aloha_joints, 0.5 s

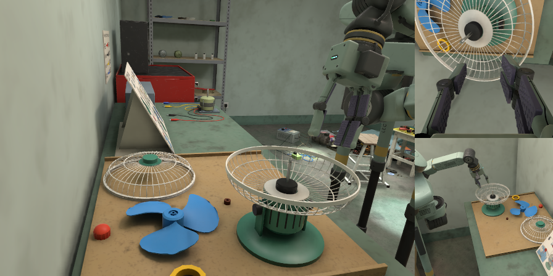R joints -92 106 57 122 77 94 75, 615 181 234, 38 12 -92, -87 37 -31, 50. Torso joints 618. Base. Camera 1044 502 380, -46 -82 -33, -88 48 5
[-1.610, 1.847, 0.996, 2.124, 1.349, 1.639, 1.308, 0.42, 0.618, 0.000, 0.000, 0.000]

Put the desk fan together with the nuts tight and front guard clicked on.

[-1.158, 1.967, 1.288, 1.598, 1.378, 1.683, 1.342, 0.57, 0.618, 0.000, 0.000, 0.000]
